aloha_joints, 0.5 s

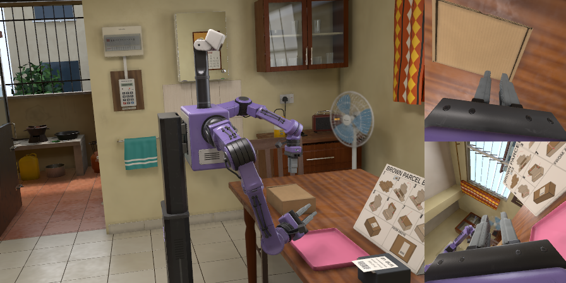R joints 15 90 93 94 99 -111 96, 352 -452 914, 84 45 31, 49 -38 -78, 24. L joints 99 35 67 96 -54 -83 86, 495 113 919, -8 -8 -99, -9 99 -8, 21. Torso joints 783. Base. Camera -240 -1903 1476, 16 97 -18, 98 -17 -6
[1.735, 0.605, 1.167, 1.684, -0.935, -1.444, 1.496, 0.22, 0.254, 1.574, 1.615, 1.637, 1.735, -1.940, 1.683, 0.26, 0.783, 0.000, 0.000, 0.000]

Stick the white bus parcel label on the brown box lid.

[1.776, 0.582, 1.143, 1.746, -1.027, -1.465, 1.519, 0.22, 0.201, 1.633, 1.537, 1.469, 2.117, -1.984, 2.143, 0.26, 0.782, 0.000, 0.000, 0.000]
